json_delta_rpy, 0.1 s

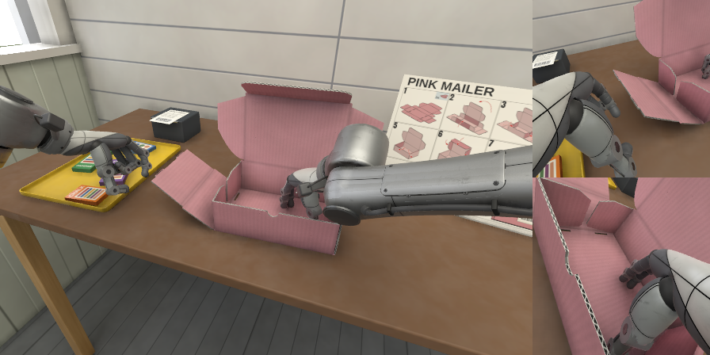R 599 -129 17, 3 1 -100, 69 73 3, 97, tips 9 -6 134, 26 109 135, 7 107 136, -11 43 72. L 489 194 81, 7 -46 -88, -100 -6 -5, 26, tips 15 -21 122, 17 -80 123, 7 -47 80, -11 -44 71. Base. Camera 122 -234 411, 79 31 -52, 38 -92 3

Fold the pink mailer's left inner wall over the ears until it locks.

{"right": {"grip": 0.79}, "left": {"grip": 0.28, "thumb": {"thumb_x": -0.7, "thumb_y": 3.7, "thumb_z": 3.5}, "index": {"index_x": 0.0, "index_y": -4.5, "index_z": 4.0}, "middle": {"middle_x": -1.0, "middle_y": -0.5, "middle_z": 6.9}}}
